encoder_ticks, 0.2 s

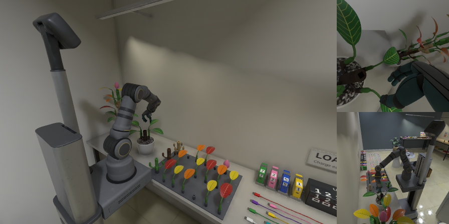R joints 1 22 20 99 39 45 -111, 481 228 242, 29 4 -96, -14 99 0, 30, tips 13 18 105, 20 60 105, 6 60 105. Torso joints 581. Base. Camera -299 -597 715, 74 59 -34, 62 -78 -2
2055,2294,2280,3176,2493,2564,782,30,13,18,105,20,60,105,6,60,105,581,0,0,2048

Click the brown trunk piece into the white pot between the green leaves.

2055,2291,2280,3174,2491,2569,785,30,13,17,105,20,60,105,6,60,105,581,0,0,2048
